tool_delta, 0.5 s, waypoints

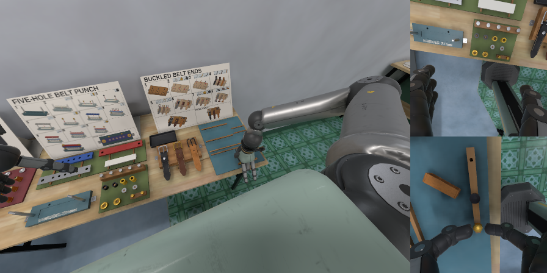R 195 685 317, 1 100 -1, 30 -2 -95, 16, tips 0 -17 128, 23 102 129, 0 16 131, -23 100 131. L -443 360 121, 0 100 0, 93 0 37, 126, tips 0 76 145, 23 -74 147, 0 -74 147, -23 -74 147. Base. Head -22 54. Camera 707, 0 81 59, 100 0 0

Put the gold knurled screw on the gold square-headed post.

R500500500500500500484t500503499i500499500m500493498r500502498 L500500500 B500500500 E501500
